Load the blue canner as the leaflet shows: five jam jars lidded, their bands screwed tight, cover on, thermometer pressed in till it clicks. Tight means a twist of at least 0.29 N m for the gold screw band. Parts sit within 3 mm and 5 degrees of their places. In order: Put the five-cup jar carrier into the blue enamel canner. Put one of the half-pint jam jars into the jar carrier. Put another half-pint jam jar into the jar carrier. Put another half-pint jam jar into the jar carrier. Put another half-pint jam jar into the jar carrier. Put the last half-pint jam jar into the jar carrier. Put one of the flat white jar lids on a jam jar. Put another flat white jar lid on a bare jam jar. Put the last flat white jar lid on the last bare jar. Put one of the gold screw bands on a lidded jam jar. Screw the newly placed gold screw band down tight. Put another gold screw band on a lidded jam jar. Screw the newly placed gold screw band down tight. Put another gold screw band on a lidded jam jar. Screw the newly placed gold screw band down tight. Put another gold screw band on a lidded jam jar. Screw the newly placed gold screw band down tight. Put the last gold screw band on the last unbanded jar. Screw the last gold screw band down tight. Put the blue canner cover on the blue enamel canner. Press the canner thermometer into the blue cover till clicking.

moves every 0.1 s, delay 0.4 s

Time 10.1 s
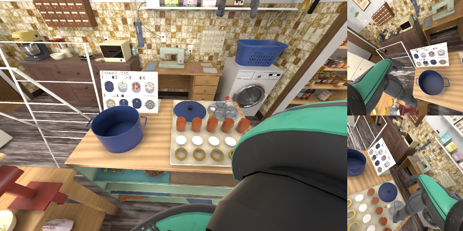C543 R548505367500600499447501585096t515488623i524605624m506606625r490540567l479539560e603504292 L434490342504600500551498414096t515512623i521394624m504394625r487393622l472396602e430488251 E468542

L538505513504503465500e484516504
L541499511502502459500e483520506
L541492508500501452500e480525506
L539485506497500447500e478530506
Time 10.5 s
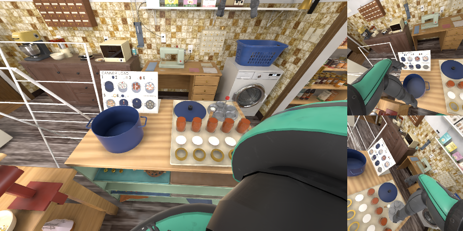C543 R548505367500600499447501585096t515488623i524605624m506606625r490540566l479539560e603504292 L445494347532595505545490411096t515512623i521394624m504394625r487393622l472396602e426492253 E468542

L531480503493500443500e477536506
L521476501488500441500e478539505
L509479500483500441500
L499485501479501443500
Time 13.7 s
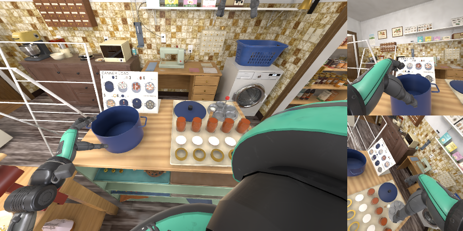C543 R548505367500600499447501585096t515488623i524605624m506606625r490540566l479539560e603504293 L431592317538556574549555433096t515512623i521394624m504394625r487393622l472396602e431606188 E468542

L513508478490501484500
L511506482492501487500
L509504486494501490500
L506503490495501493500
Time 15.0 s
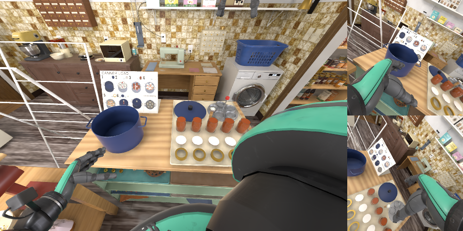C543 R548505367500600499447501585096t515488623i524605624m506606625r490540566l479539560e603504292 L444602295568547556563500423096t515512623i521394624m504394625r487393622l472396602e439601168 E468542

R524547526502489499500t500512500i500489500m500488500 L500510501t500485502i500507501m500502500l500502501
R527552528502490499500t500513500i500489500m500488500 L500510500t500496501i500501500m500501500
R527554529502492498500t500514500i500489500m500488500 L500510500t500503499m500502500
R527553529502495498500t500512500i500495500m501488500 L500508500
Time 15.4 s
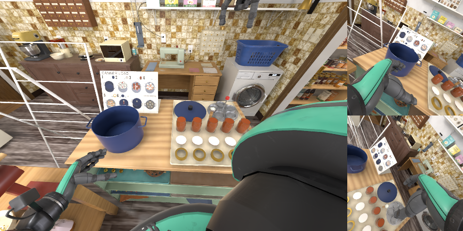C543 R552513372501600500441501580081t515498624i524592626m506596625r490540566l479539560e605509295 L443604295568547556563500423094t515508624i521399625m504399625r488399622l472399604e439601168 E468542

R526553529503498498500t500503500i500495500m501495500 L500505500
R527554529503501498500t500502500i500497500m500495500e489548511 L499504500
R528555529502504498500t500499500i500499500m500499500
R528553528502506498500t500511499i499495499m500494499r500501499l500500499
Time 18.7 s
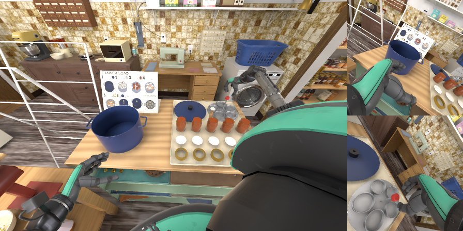C543 R598609420513599511462495592040t515519624i524574625m507575625r490540566l479539560e590564312 L443609295568547556563500423090t515506624i521401626m504400625r488400622l472400605e438600167 E468542

R499515500
R500508500
hold
hold
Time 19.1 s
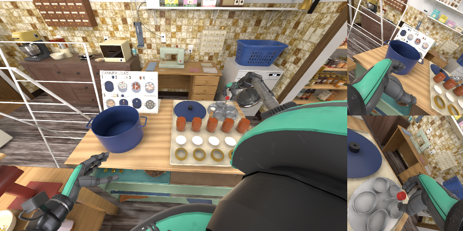C543 R598618421512599510462495592040t515519624i524574625m507575625r490540566l479539560e587567313 L443609295568547556563500423090t515506624i521401626m504400625r488400622l472400605e439600166 E468542

Rt500502500i500498500m500498500
R500500499t500505500i500495500m500496500
hold
Ri500495500m500496500
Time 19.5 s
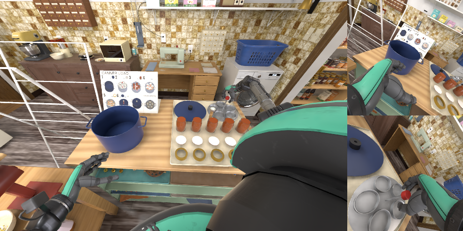C543 R598622421513599511462495592040t515519624i524574625m507575625r490540566l479539560e586568313 L443609295568547556563500423090t515506624i521401626m504400625r488400622l472400605e439600166 E468542

Rt500503500i500495500m500496500
Rt500503500m500496500
Ri500495500m500496500
Rt500503500i500495500m500496500
Rt500503500i500495500m500496500
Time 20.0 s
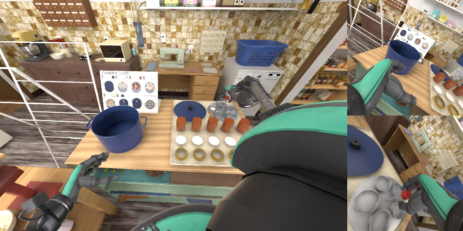C543 R598622420513599511462495592032t515524624i524569625m506571625r490540566l479539560e586568313 L443609295568547556563500423090t515506624i521401626m504400625r488400622l472400605e439600166 E468542

Rt500503500i500495500m500496500
Rt500504500i500495500m500496500
Ri500496500m500496500
Rt499504500m500496500
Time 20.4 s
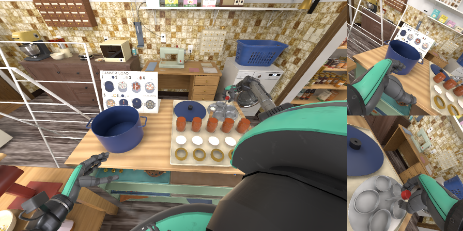C543 R598622420513599511462495592022t515527624i524563625m506565625r490540566l479539560e586568313 L443609295568547556563500423090t515506624i521401626m504400625r488400622l472400605e439600166 E468542

Rt499499500i500500499m500496500
Rt500503499i500497499m499500500l500500499
Rt501507498i499495499m500499499r500501498l500500498
Rt501512497i499493498m500497498r500500497l501500497
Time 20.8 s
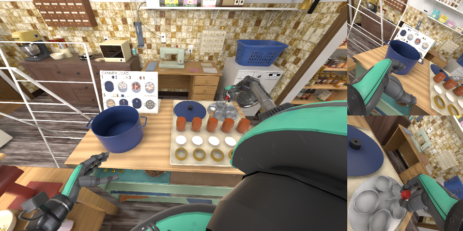C543 R598622420513599511462495592014t516530624i524558626m506561625r490540566l479539560e586568313 L443609295568547556563500423090t515506624i521401626m504400625r488400622l472400605e439600166 E468542

hold
Rt501511497i498493498m500497499r500500497l501501497
Rt501511497i498492498m500498499r500500497
Rm500498499l501500498
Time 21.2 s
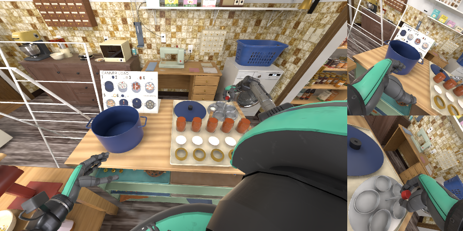C543 R598622420513599510462495592011t515531624i524557625m506558625r490540566l478539559e586568313 L443609295568547556563500423090t515506624i521401626m504400625r488400622l472400605e438600166 E468542

Rt501511497i498491497m500497499r500500497l500500498
Rt501512496i498490496l500500498
Rr500500497l500500498
Rt502513496r499501497l500501498
R499497500
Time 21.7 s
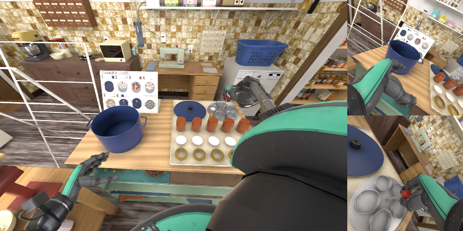C543 R598622420513599510462495592007t515534624i524556626m506555623r491540561l479540555e586568313 L443609295568547556563500423090t515506624i521401626m504400625r488400622l472400605e438600166 E468542

hold
Rt502513496r500501499l500501499
hold
Rt502514496i498490496r500502499
Rm499497499
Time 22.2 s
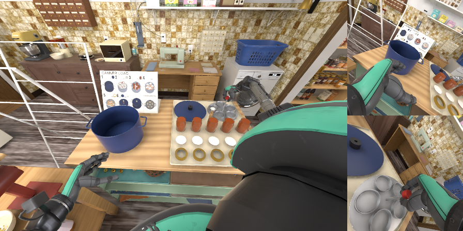C543 R597622420513599510462495592005t515534623i524555625m506554623r490541557l479541552e586568313 L443609295568547556563500423090t515506624i521401626m504400625r488400622l472400605e438600166 E468542

R500496500
R500494500
R500491499
R500486499
R500479499
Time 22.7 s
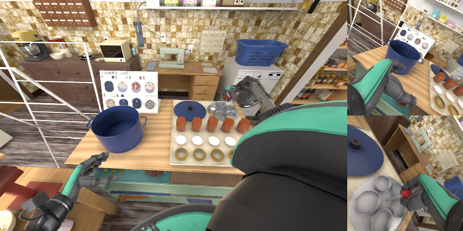C543 R597622420513599510462495592005t514535623i524555625m506554623r490542556l478542551e586568313 L443609295568547556563500423090t515506624i521401626m504400625r488400622l472400605e438600166 E468542

R500468499
R499458499
R497450498
R492446496
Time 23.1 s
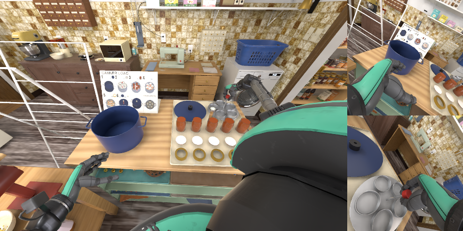C543 R598619420513599510462495592004t514535623i524556625m506553623r490543556l478542551e586567312 L443609295568547556563500423090t515506624i521401626m504400625r488400622l472400605e438600166 E468542

R485445494e512484496
R475449491t504513496i497489496e512486495
R465455488
R455466484
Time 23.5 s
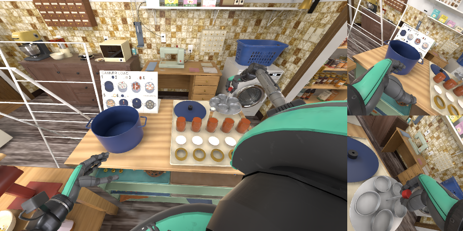C543 R597603420513599511462495592004t514535623i524556625m506553623r490543556l478542551e590563311 L443609295568547556563500423090t515506624i521401626m504400625r488400622l472400605e438600166 E468542

R447476482500499500500
R440486480
R435492478
R433496478500499501500
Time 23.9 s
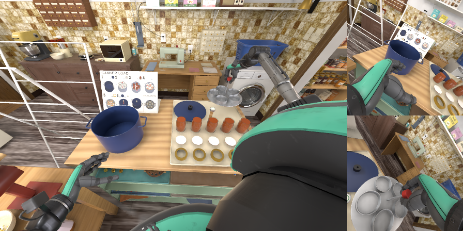C543 R585584417513599511462495592004t515535623i524556625m506553623r490543556l478542551e595558310 L443609295568547556563500423090t515506624i521401626m504400625r488400622l472400605e438600166 E468542

R433497478
R433497478
R433497477
R433497477500499500500
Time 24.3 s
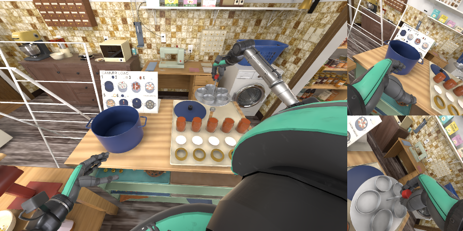C543 R561579408513599511461495592004t515535624i524556625m506553623r490543556l478542551e596560308 L443609295568547556563500423090t515506624i521401626m504400625r488400622l472400605e438600166 E468542

R433497477
R432498478500499501500t502513496i497487495m500499499
R432498478500499501500
R433497477
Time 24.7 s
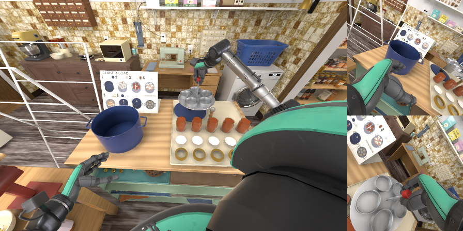C543 R534579399513599511460495592004t515535624i524556625m506553623r490543556l478542551e589564312 L443609295568547556563500423090t515506624i521401626m504400625r488400622l472400605e439600166 E468542

R433497477500499500500
R433498477
R433498477500499500500
R433497477
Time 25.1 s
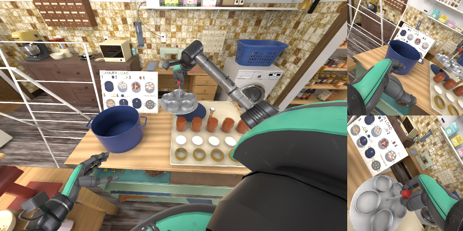C543 R510579392512599511459495591004t515535623i523556625m506553623r490543556l478542551e575569318 L443609295568547556563500423090t515506624i521401626m504400625r488400622l472400605e439600166 E468542

R433497477
R434498477501499501500
R435498477
R439498478
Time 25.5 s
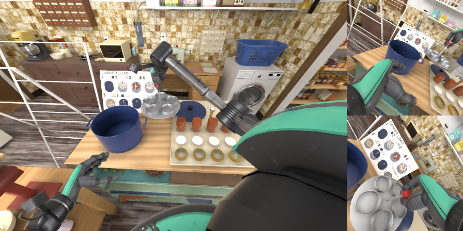C543 R479579382513599511458496591004t514535623i523555625m506553623r490543556l478542551e555572323 L443609295568547556563500423090t515506624i521401626m504400625r488400622l472400605e439600166 E468542

R443497480500499500500
R451497483
R459497485e468486491
R469498488e477488493
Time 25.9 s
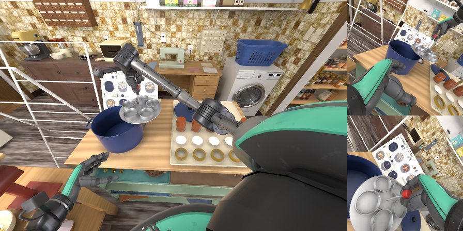C543 R452579373512599511458495590004t514535623i523555625m506553623r490543556l478542551e533570323 L443609295568547556563500423090t515506624i521401626m504400625r488400622l472400605e439600166 E468542

R479498492501499501500
R487498495
R493497497
R497498499
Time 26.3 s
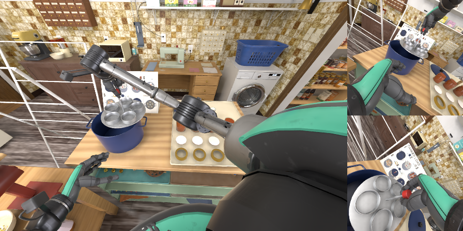C543 R435579367513599511457496590004t514535623i523555625m506553623r490543556l478542551e516565319 L443609295568547556563500423090t515506624i521401626m504400625r488400622l472400605e439600166 E468542

hold
hold
hold
hold
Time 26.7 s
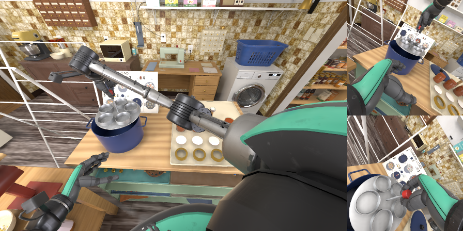C543 R428579365512599511456495590004t514535623i523555625m506553623r490543556l478542551e510562317 L443609295568547556563500423090t515506624i521401626m504400625r488400622l472400605e439600166 E468542

hold
R501498498
hold
hold
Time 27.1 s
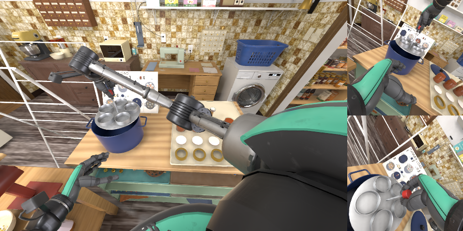C543 R427579365512599512456495590004t514535623i523555625m506553623r490543556l478542551e510562317 L443609295568547556563500423090t515506624i521401626m504400625r488400622l472400605e439600166 E468542

hold
R500499499
R499500499500501500500
R497501497
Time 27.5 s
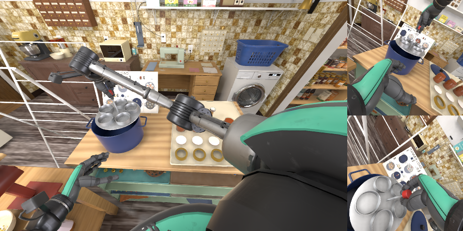C543 R428580364512599512456495590004t514535623i523555625m506553623r490543556l478542551e511562317 L443609295568547556563500423090t515506624i521401626m504400625r488400622l472400605e439600166 E468542

R496502496500501500500
R494504494
R494506494500501500500
R494507494500502500500
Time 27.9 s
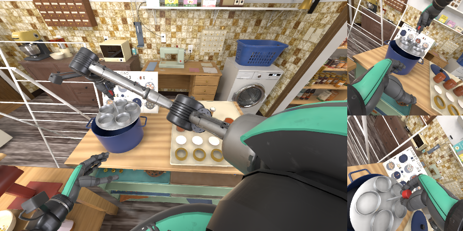C543 R427580364512599511457495590004t514535623i523555625m506553623r490543556l478542551e510563317 L443609295568547556563500423090t515506624i521401626m504400625r488400622l472400605e439600166 E468542

R494507495t503512496i498487495
R495507496
R497507497
R499507498
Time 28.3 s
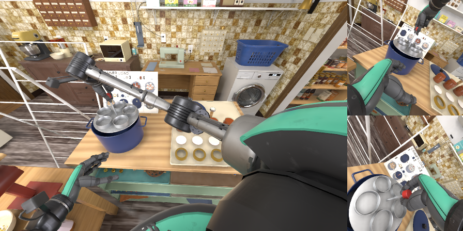C543 R425582362512599511458495590004t514535623i523555625m506553623r490543556l478542551e509563316 L443609295568547556563500423090t515506624i521401626m504400625r488400622l472400605e439600166 E468542

R499506498
R500505499
R500503499
R501502499
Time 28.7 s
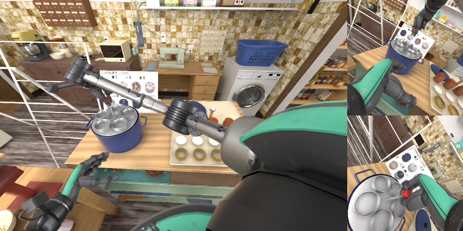C543 R423586361512599511459495591004t514535623i524554625m506553623r490543556l478542551e507564314 L443609295568547556563500423090t515506624i521401626m504400625r488400622l472400605e439600166 E468542

R501501499500501500500t502509498i497490496m500496499
Rm500496498
Rm500495498
Ri498489496
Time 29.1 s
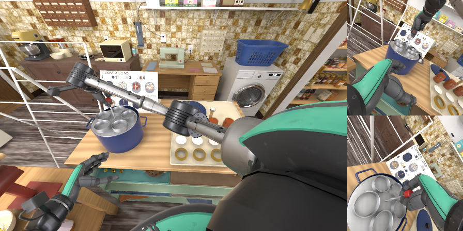C543 R423589361512599511459495591000t515538623i523552624m506553623r490543556l478542551e507565314 L443609295568547556563500423090t515506624i521401626m504400625r488400622l472400605e439600166 E468542

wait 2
R502499499t501510497m500495498
R502498499
R502496500
R502494501t501509497m500496498
R501493501t500508498i498492497
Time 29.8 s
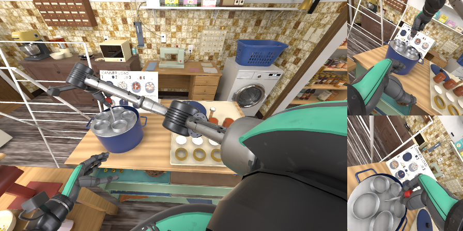C543 R423589361512599511460495591000t516538623i523551625m506553623r490543556l478542551e507565314 L443609295568547556563500423090t515506624i521401626m504400625r488400622l472400605e439600166 E468542

R501493501t500508498i498493497m500497499
R500495501t500508498i498494498m500498499
R500497501t500507498i499496498m500499499
R500500500t500505498i499497499m500500499
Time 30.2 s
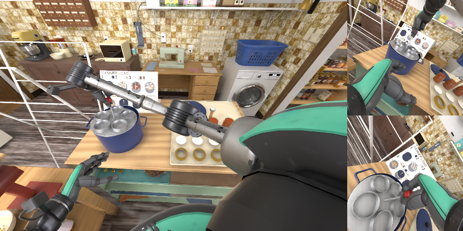C543 R423588361512599510460495591000t515537624i523550624m506552623r490543556l478542551e507565314 L443609295568547556563500423090t515506624i521401626m504400625r488400622l472400605e439600166 E468542

R501502500t500503499i500498500
R501503500i499499500m500499500r500500501l500500501
R500503500t500506499i499497499m500497499
Rt500506498
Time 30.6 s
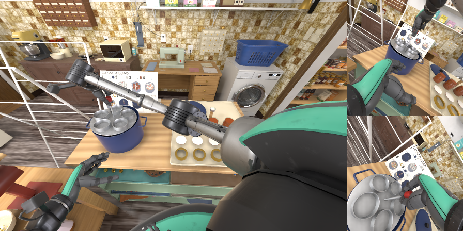C543 R423587362512599511460495591000t515536624i523550624m506553624r490543556l478542551e507564314 L443609295568547556563500423090t515506624i521401626m504400625r488400622l472400605e439600166 E468542

R500500499
Rt500504499i500499500m500498499
Rt499503499r500500501l501499501
Rt499504499i500498499m499496498
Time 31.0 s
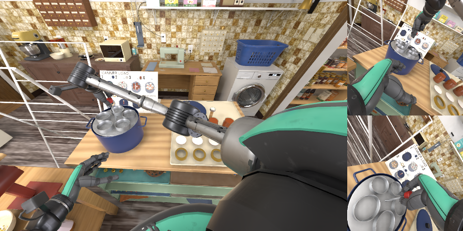C543 R423590362512599511460495591002t515535624i523551625m507555625r490543557l478542552e507565314 L443609295568547556563500423090t515506624i521401626m504400625r488400622l472400605e439600166 E468542

Ri499498499m499497499
Rt499503499i499499499m500498499r500499501
Rm500497499l500500501
R501499499t499504499m500497498
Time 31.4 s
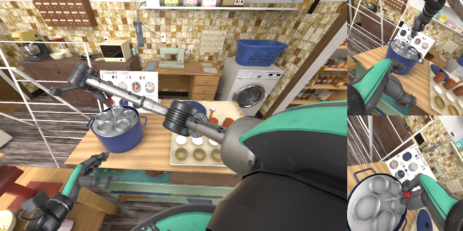C543 R423590362512599511460495591003t515535624i524551625m507555625r490543557l478541552e507565314 L443609295568547556563500423090t515506624i521401626m504400625r488400622l472400605e439600166 E468542

R501505499500501500500t500506498m499495497
R500514500500503500500t500507498i500498500m499494497r500501499l500500499
R500524500500505500500t500508498m500494497r500501498l500501498
R500532500500506500500t500510497i499496499m500492496
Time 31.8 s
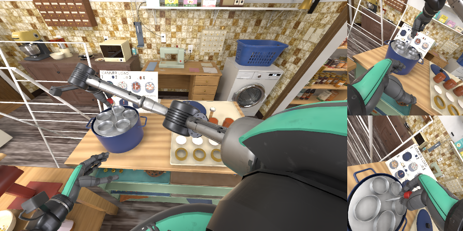C543 R423590362512599511460495591003t515535624i523551625m506555625r490542559l478541553e507565314 L443609295568547556563500423090t515506624i521401626m504400625r488400622l472400605e439600166 E468542

R500539499500507500500t499509497m500493496r500501498
R500540499501508500500t499507498i499497499m499495497e497505494
R500538499501507500500t499505499i500499499m499496498e497499498
R500532501500506500500t499504499e496495500
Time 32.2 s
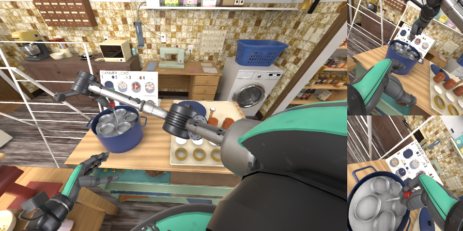C543 R423598362513599510464495593002t516536624i523551625m506555625r490542558l478541552e507567312 L443609295568547556563500423090t515506624i521401626m504400625r488400622l472400605e439600166 E468542

R500524500500505500500r500500501e495496499
R500516500500504500500i500501500m500497498e496497498
R500506500m500496498r500499501l501500501e499498498
Rm500495497e500499499
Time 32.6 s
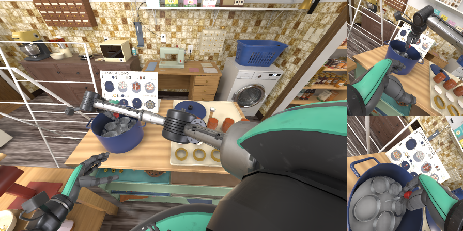C543 R423613362514599509473495596002t515536624i523550625m506555625r490543556l478542552e506570310 L443609295568547556563500423090t515506624i521401626m504400625r488400622l472400605e439600166 E468542

Rt499506498i500498500m500493496
Rt499507498m500492496r499501499l500500499
Rt499508497i499497499
Rt499508498m500493497
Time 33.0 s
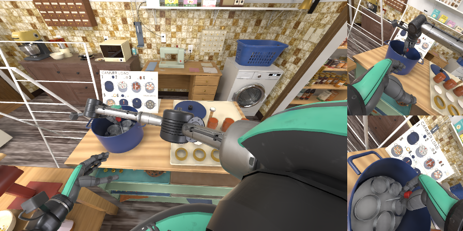C543 R423621362515599508478495597003t515536624i523551625m506556625r490543557l478542552e504569309 L443609295568547556563500423090t515506624i521401626m504400625r488400622l472400605e439600166 E468542

Rt499506498i499499499m499494497r500500499
Ri500499500
Rm499495497
R499497499m500493496
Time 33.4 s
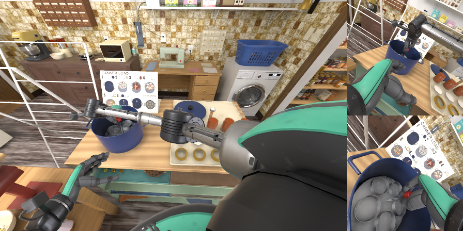C543 R423621362515599508478495597002t515536624i524550625m506555624r490543557l478542552e504569309 L443609295568547556563500423090t515506624i521401626m504400625r488400622l472400605e439600166 E468542

R498498499500499500500m500493497e500495502
R497497499500498500500m500494497e501494503
R498497499500498500500i500499500e501495504
R499498499m500495498e501498501
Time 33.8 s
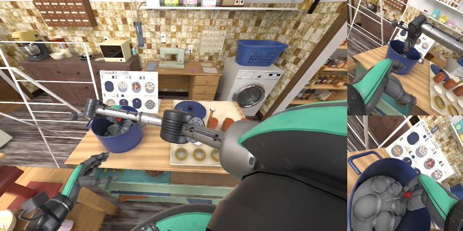C543 R423621362515599508478495597002t515536624i523550625m506555625r490543556l478542551e504569309 L443609295568547556563500423090t515506624i521401626m504400625r488400622l472400605e439600166 E468542

Rt499505499i500500499e500499501
R500500499t499504499m500496498r500500501
R500502499t499503499i500501500m499497498l501500501e500497501
R499504497r500499502l501499502e499496500
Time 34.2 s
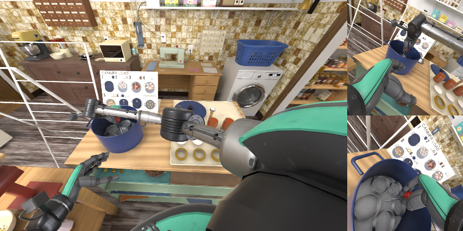C543 R422621362514599509476495597002t515536624i524550625m506555625r490543556l478542551e504567310 L443609295568547556563500423090t515506624i521401626m504400625r488400622l472400605e439600166 E468542

R498505497t499505499m499494497r500499502e498497499
R498504496t499506499i499496499r500500501e498499499
R499501498t499507498m500493497r500501499l500501499e499500499
Rm500494497r500501498
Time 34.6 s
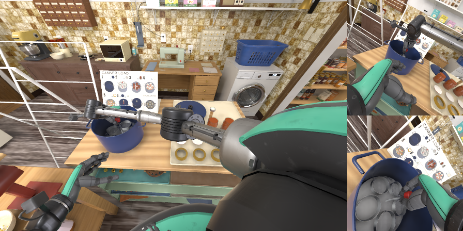C543 R422622362515599508476495597003t515535624i524551625m507556625r490543557l478542551e504567310 L443609295568547556563500423090t515506624i521401626m504400625r488400622l472400605e439600166 E468542

Rt499505498i500499499m500496498r500500499
Rt499504499i500501500m500497499r500499501l500500501
Rt499503499r500499502l501499502
Rt499504499m500496498r500499502
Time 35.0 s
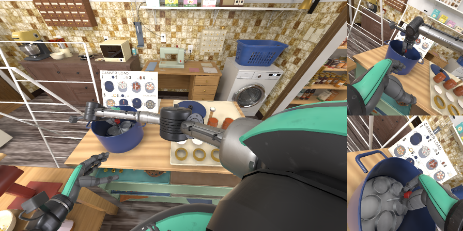C543 R421624361514599508476495597002t515535624i524550625m506555625r490543558l478541553e503566310 L443609295568547556563500423090t515506624i521401626m504400625r488400622l472400605e439600166 E468542

R500500500i500499500
R500502500t500502499i500499500m500498499e501497501
Rt500501500i500499500m500500501r500500499l499501499e501497501
Rt500499500i500501500m500501501
Rt500498500i500502500m500502500
Rt500497500i500503500m500503499
